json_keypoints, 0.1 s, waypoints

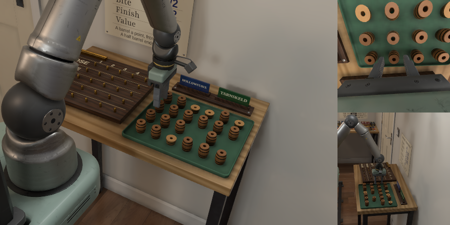R 475 -70 911, 0 0 -100, -100 -5 0, 46. Base. Camera -352 -443 1526, 75 31 -59, 44 -89 9
{"arm": {"points": [475.3, -69.7, 1030.9, 508.2, -67.9, 910.9, 442.7, -71.2, 910.8]}, "base": [0.0, 0.0, 0.000]}

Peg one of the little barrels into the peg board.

{"arm": {"points": [475.1, -69.0, 1008.9, 507.9, -67.5, 888.9, 442.3, -70.6, 889.0]}, "base": [0.0, 0.6, 0.000]}
